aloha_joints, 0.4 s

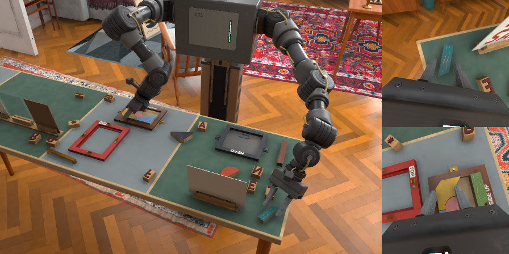R joints 105 5 -140 112 -74 6 102, 436 -284 35, -4 -58 -82, -100 7 0, 44. L joints 71 35 -63 38 -57 0 -129, 758 393 29, 50 -31 -81, -53 -85 0, 43. Torso joints 724. Base. Camera 1553 367 959, -74 -24 -62, -31 95 0
[1.239, 0.608, -1.101, 0.668, -0.997, -0.003, -2.245, 0.39, 1.824, 0.085, -2.436, 1.960, -1.298, 0.103, 1.787, 0.40, 0.724, 0.000, 0.000, 0.000]

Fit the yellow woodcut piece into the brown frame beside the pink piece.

[1.237, 0.610, -1.100, 0.672, -0.997, -0.004, -2.243, 0.16, 1.824, 0.085, -2.436, 1.959, -1.299, 0.103, 1.788, 0.54, 0.724, 0.000, 0.000, 0.000]
